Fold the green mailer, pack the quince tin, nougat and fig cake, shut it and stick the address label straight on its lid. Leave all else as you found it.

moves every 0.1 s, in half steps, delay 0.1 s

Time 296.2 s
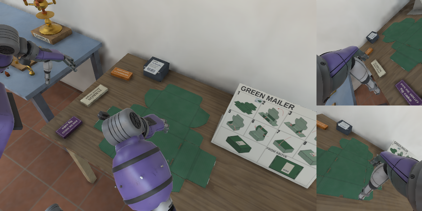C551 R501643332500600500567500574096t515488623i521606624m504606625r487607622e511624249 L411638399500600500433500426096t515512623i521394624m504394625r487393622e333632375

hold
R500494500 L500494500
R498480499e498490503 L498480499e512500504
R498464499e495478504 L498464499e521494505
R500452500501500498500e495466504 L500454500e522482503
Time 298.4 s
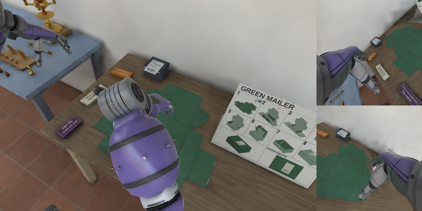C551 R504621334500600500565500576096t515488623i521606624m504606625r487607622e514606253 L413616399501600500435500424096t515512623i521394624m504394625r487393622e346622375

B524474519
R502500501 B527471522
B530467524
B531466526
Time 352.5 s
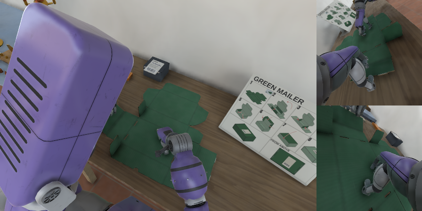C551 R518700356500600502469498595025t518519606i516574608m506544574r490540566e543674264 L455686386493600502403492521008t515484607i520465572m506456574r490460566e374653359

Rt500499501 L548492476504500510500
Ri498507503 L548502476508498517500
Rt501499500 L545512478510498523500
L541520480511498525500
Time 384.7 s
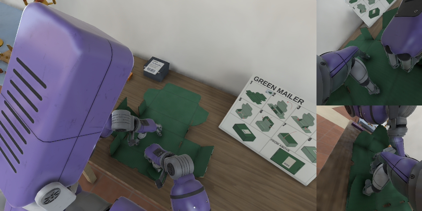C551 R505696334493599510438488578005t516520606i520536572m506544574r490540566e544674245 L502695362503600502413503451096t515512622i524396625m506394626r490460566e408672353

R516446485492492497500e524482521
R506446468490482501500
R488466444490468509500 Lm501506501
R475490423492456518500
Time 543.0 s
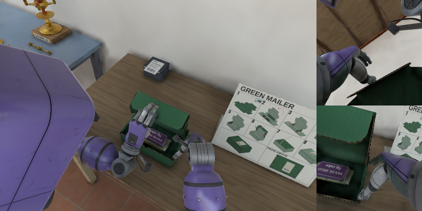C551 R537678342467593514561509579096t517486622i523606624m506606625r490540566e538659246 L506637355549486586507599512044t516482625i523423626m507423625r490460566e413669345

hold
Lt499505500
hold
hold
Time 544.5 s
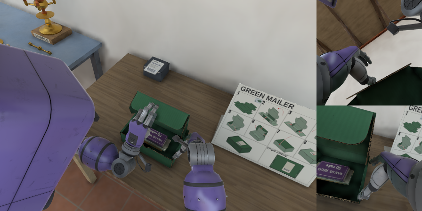C551 R537678342467593514561509579096t517486622i523606624m506606625r490540566e538659246 L506637355549486586507599512046t515484625i523423626m507423625r490460566e413669345

hold
Lt499503500
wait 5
Lt500503499
hold
L502504501496500502500
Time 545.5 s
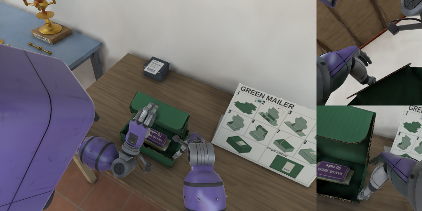C551 R537678342467593514561509579096t517486622i523606624m506606625r490540566e538659246 L506637355549486586507599512045t515483624i523423626m507423625r490460566e413669345

L498510496481500511500
L495518491464500520500
L494526488449500529500e499518482
L496532489437500535500e510516480
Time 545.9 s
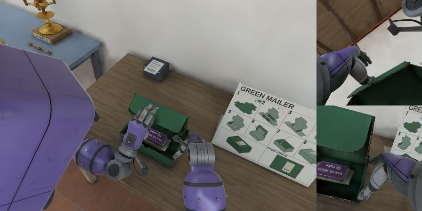C551 R537678342467593514561509579096t517486622i523606624m506606625r490540566e538659246 L504641353549514586493599487044t515482623i523423626m507423625r490460566e412672343

L497534495436500536500t499505501e523514477
L498534499436500536500t500503501e536508480
L503534502433500536500t500499501e548502482
L507534508436500536500t500497500e555494485
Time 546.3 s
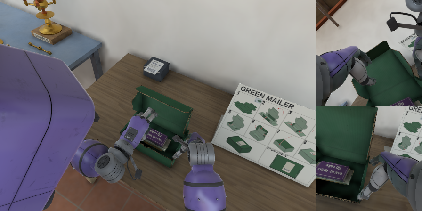C551 R537678342467593514561510579096t517486622i523606624m506606625r490540566e538659246 L504651352538565566468576443048t515486624i523423626m507423625r490460566e419674338

L509536515436500536500e556488488
L510536516441500533500e553486488
L510532516452500526500e542486492
L509528515464500520500
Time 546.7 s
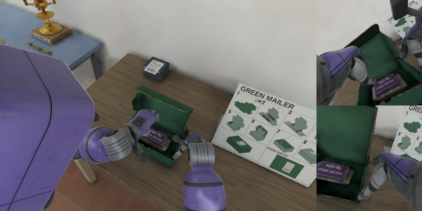C551 R537679342467593514561509579096t517486622i523606624m506606625r490540566e538659246 L505659354518593532454536419046t515484624i523423626m507423625r490460566e430672336

L507516511481500511500
hold
hold
hold
hold
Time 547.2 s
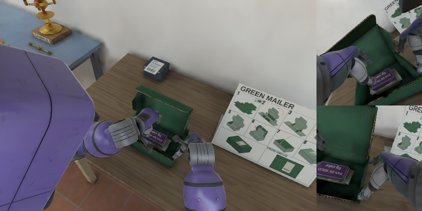C551 R537679342467593514561509579096t517486622i523606624m506606625r490540566e538659246 L505661354513596524453527416046t515484624i523423626m507423625r490460566e432671336

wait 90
Rt494506501
hold
hold
hold
hold
hold
Rt495507501
hold
hold
hold
hold
Rt495507501
hold
hold
hold
hold
hold
hold
hold
hold
hold
hold
hold
hold
hold
hold
hold
hold
hold
hold
hold
hold
hold
hold
hold
hold
hold
hold
hold
hold
hold
hold
hold
hold
hold
hold
hold
hold
hold
hold
hold
hold
hold
L497488495509500495500
L491472485523500487500
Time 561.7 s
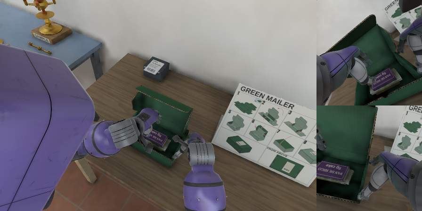C551 R537679342467593514561510579096t517486622i523606624m506606625r490540566e538659246 L505660354515595527453531417046t515484624i523423626m507423625r490460566e431671336

L485454473539500480500
L482438468552500472500
L485430473556500468500
L491424483560500466500e474506507
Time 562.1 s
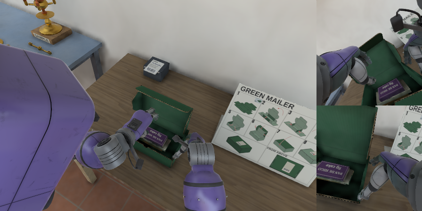C551 R537679342467593514561510579096t517486622i523606624m506606625r490540566e538659246 L502646349532575558463566435046t515484624i523423626m507423625r490460566e426672338

L498418496562500467500e476500511
L502416504562500467500e476486527
Rt494507501 L507420511558500469500e477476535
L512428517554502471500e480474535
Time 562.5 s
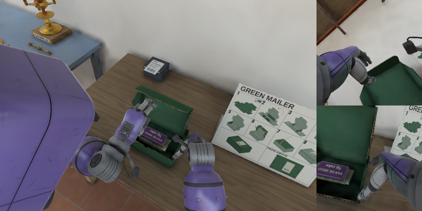C551 R537679342467593514561510579096t517486622i523606624m506606625r490540566e538659246 L502626350546533583484595472046t515484624i523423626m507423625r490460566e421670342

L518450532540502478500e482474532
L525472545527500485500e488474529
L531484555519500489500
L532492556515500491500
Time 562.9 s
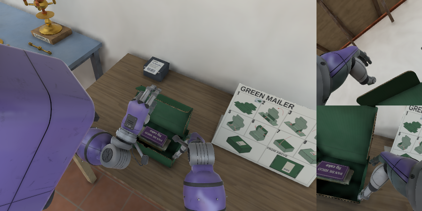C551 R537679342467593514561510579096t517486622i523606624m506606625r490540566e538659246 L507618358549507587497600494046t515484624i523423626m507423625r490460566e419664348

L524496544511500493500
L516500531508502496500
L506514512504502498500
L498530496504500498500
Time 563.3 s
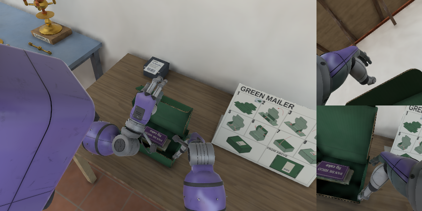C551 R537679342467593514561510579096t517486622i523606624m506606625r490540566e538659246 L511618365550499587501600501046t515484624i523423626m507423625r490460566e418663350

L490546480512500494500e485516490
L484554472517500491500e480518490
L484562472513500493500e482524484
L487564474507500495500e486524482
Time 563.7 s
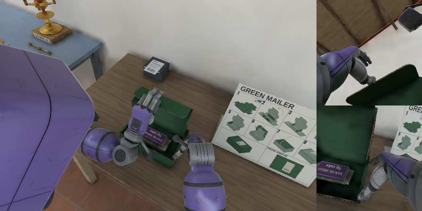C551 R537679342467593514561510579096t517486622i523606624m506606625r490540566e538659246 L508628359549488586506599510044t515482624i523423626m507423625r490460566e415667347

L492554484490500503500t500503501
L497534498473500509500
L503514510458500515500
L506502515450502519500t501504500e512506491
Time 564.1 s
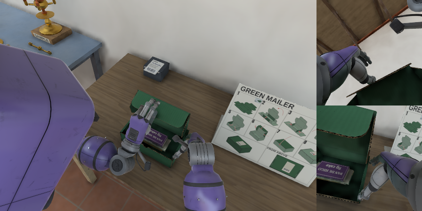C551 R537678342467593514561509579096t517486622i523606624m506606625r490540566e538659246 L507636358550506587500600493043t515481625i523423626m507423625r490460566e413671343

L506498518445504518500t501506500e521498496
L506498518446504516500e525496497
L508500519445506518500t500507500e530492498
L508504519446508516500t500508500e532488502
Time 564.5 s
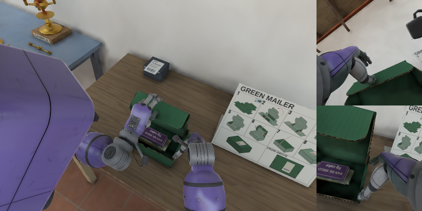C551 R537678342467593514561509579096t517486622i523606624m506606625r490540566e538659246 L508637361549547574486588454043t515481624i523423626m507423625r490460566e419670343

L507504521445510515500e533486503
L508506522445510515500t500507500e536482503
L508508519446510514500t500506500e535480504
L508510516447512512500e526474513
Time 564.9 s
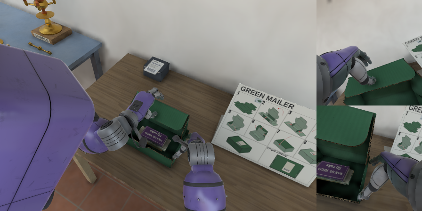C551 R537678342467593514561509579096t517486622i523606624m506606625r490540566e538659246 L509639364546577544473560425047t515485624i523423626m507423625r490460566e426667343

L508512516446514511500e523472513
L508514516447516512500e518470516
L508518509449516516500t500502501e514466521
L504522501458516518500t500500501e504466524
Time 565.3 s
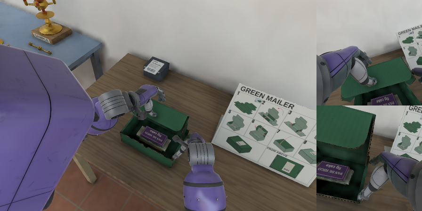C551 R537678342467593514561510579096t517486622i523606624m506606625r490540566e538659246 L510642365540592505459522412050t516488624i523423626m507423625r490460566e430660347

L496524489477508510500t499498501e490490513
L488526480497500500500t499497500
L487526477508498496500t499495499i500503499m499503499
L489524481509496495500t499489498i500506499m499507498r500500497
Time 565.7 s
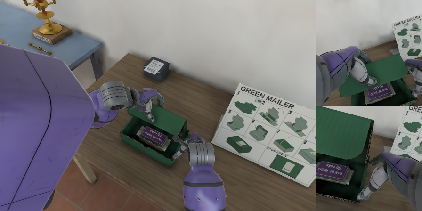C551 R537679342467593514561510579096t517486622i523606624m506606625r490540566e538659246 L508647361537593497456514411050t516488625i523423626m507422625r490460566e427660348

L493516489508496496500t500483498i500508499m499510498
Lm500508498r500500497
L502504501t500490499m500507499r500500497
L502504501500500500500t499497500i500502500m500505500r500500497
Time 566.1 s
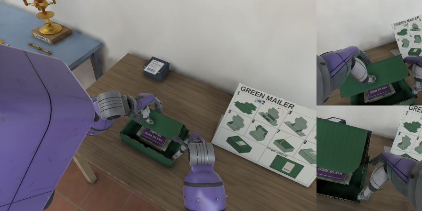C551 R537679342467593514561510579096t517486622i523606624m506606625r490540566e538659246 L507648359539592500457518411036t516479624i524429625m507426624r490460563e426663347

Lt499499500m499504500
Lt499500500i500501500m499503500r500499497
Lt499500500i500499500m500502500r500499499
Lt499500500m500501500r500499500
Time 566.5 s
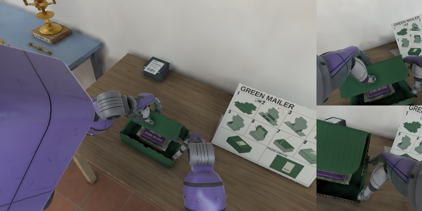C551 R537678342467593514561510579096t517486622i523606624m506606625r490540566e538659246 L507648359538592500457517411037t516481624i524430625m506428625r490459559e426663347

Lt499501500r500500502
Lr500501503
Lt499501500i500499500
Lr500501502
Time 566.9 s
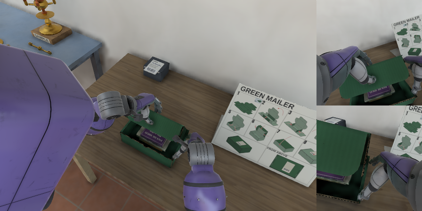C551 R537678342467593514561510579096t517486622i523606624m506606625r490540566e538659246 L507648359538592500457517411039t516482624i524428625m506428625r490459562e426663347

Lr500500502
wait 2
Lm500499500r500500501
hold
Lt499500500
hold
Lt499501500i500495500m500496500r500500502
hold
Lr500500501
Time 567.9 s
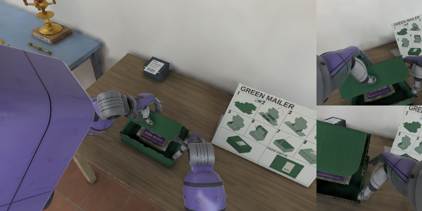C551 R537678342467593514561510579096t517486622i523606624m506606625r490540566e538659246 L507648359538592500457517411042t516483624i524426625m506425625r490460566e426663347

Lt499501500
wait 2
Lt498501500
hold
Lt498500500
hold
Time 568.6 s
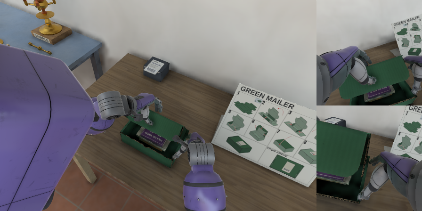C551 R537678342467593514561510579096t517486622i523606624m506606625r490540566e538659246 L507648359538592499457517411047t515485624i524423625m506423625r490460566e426663347

hold
hold
L502502504t498499500
hold
hold
hold
Lt498498500
hold
hold
Lt498497500
hold
hold
Lt497497499
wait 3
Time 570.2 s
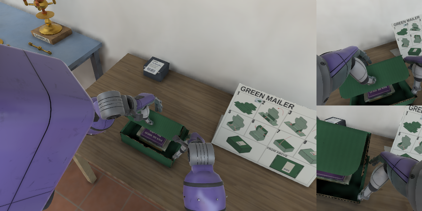C551 R537678342467593514561509579096t517486622i523606624m506606625r490540566e538659246 L507648359538592499457517411046t515484624i524423625m506423625r490460566e426663347

hold
hold
hold
hold
hold
Lt497499500
hold
hold
hold
hold
Lt497499500
hold
hold
hold
hold
hold
Lt498498500
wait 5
L498516493509498505500
L495530483518498509500
L495544478525498517500t498499500
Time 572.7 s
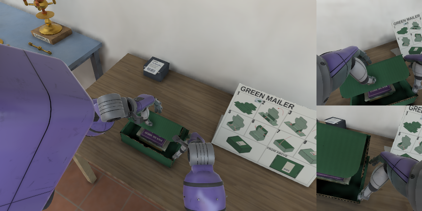C551 R537678342467593514561510579096t517486622i523606624m506606625r490540566e538659246 L506651357535593505457521412045t515483624i524423625m506423625r490460566e425664347

L497550478526498525500
L503546487523498529500
L508540496521498529500
L506524502512500520500
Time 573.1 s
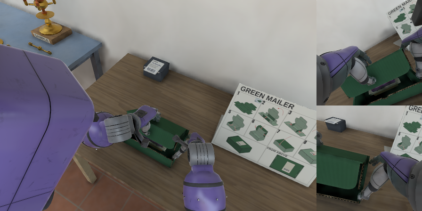C551 R537678342467593514561509579096t517487622i523606624m506606625r490540566e538659246 L505660354516596522454527416047t514485625i524423625m506423625r490460566e428663346

hold
Lt499496500
hold
L502504504501500498500t500496500
Lt500495500
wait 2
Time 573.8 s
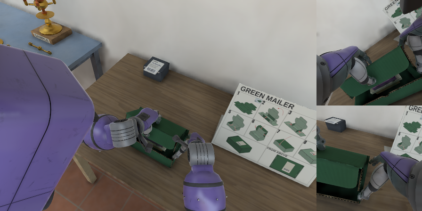C551 R537678342467593514561509579096t517487622i523606624m506606625r490540566e538659246 L505661354513596523453527416047t514485625i524423625m506423625r490460566e428663346

hold
Lt500495499
hold
Lt500495499
Lt501494500
Lr500501501
hold
